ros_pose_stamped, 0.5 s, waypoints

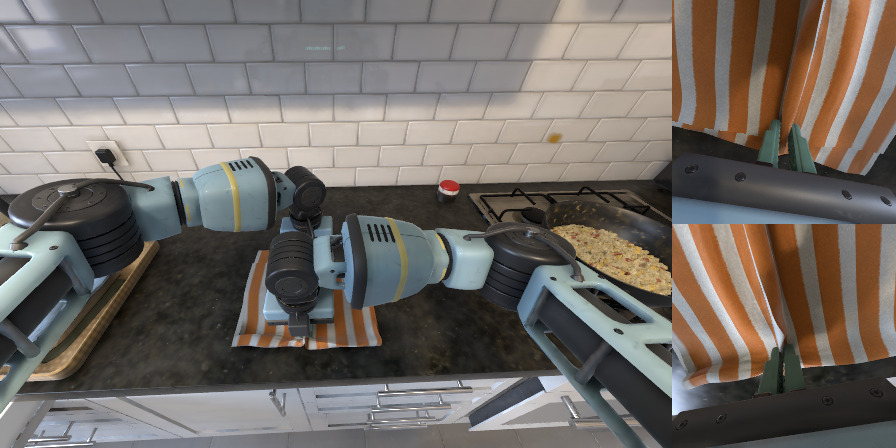R 364 60 932, 2 0 -100, 4 -100 0, 4. L 540 64 932, -4 0 -100, -4 100 0, 12. Base. Head 0 42. Camera 144 0 1410, 74 0 -67, 0 -100 0
right_pose: {position: {x: 0.3638, y: 0.0603, z: 0.9322}, orientation: {x: -1.000, y: -0.020, z: -0.011, w: 0.001}}
right_gripper: {position: 0.0043}
left_pose: {position: {x: 0.5403, y: 0.0640, z: 0.9320}, orientation: {x: 0.019, y: -1.000, z: 0.001, w: 0.019}}
left_gripper: {position: 0.0124}
base: {forward: 0.0000, left: 0.0000, turn_left: 0.000}
head: {pan: 0.001, tilt: 0.732}

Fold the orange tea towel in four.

right_pose: {position: {x: 0.3639, y: 0.0602, z: 0.9534}, orientation: {x: -1.000, y: -0.020, z: -0.010, w: -0.003}}
right_gripper: {position: 0.0066}
left_pose: {position: {x: 0.5402, y: 0.0639, z: 0.9529}, orientation: {x: 0.019, y: -1.000, z: 0.001, w: 0.020}}
left_gripper: {position: 0.0067}
